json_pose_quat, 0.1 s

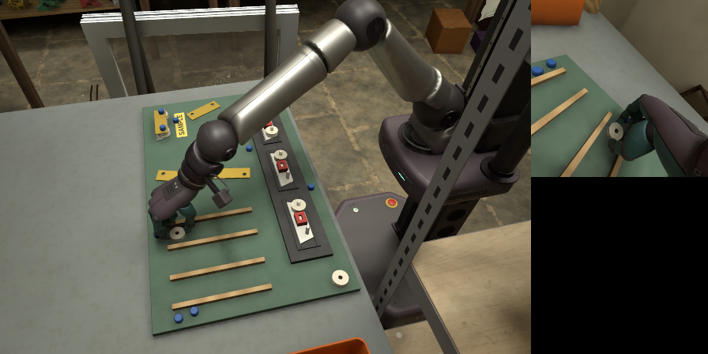R 727 168 30, 0 0 -100, 98 18 0, 16, tips 15 24 124, 15 67 126, 6 43 74, -10 40 65, -21 39 59. Base. Camera 655 669 737, -15 -65 -75, -97 23 1
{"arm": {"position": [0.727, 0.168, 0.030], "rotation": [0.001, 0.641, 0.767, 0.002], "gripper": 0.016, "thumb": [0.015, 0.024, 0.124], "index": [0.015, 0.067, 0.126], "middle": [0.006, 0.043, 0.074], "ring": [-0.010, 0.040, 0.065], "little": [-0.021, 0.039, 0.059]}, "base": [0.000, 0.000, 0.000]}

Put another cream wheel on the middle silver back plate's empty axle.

{"arm": {"position": [0.727, 0.168, 0.035], "rotation": [0.000, 0.640, 0.768, 0.002], "gripper": 0.000, "thumb": [0.016, 0.035, 0.121], "index": [0.017, 0.055, 0.123], "middle": [0.006, 0.043, 0.071], "ring": [-0.010, 0.040, 0.062], "little": [-0.021, 0.039, 0.057]}}
